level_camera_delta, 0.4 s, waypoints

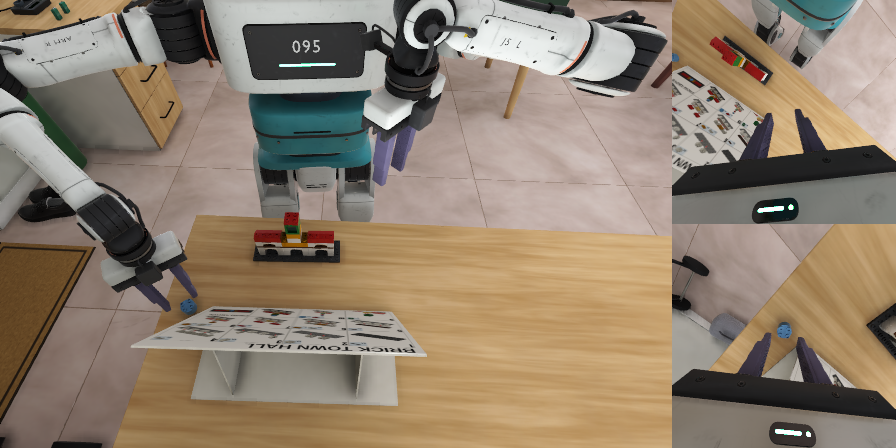R -339 674 259, 8 99 -13, 84 0 54, 48. L 100 426 407, -1 100 0, 71 1 70, 41. Base. Camera 741, 1 83 56, 100 -1 0

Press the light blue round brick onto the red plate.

R500500500 L610448496500550499500 B500500500
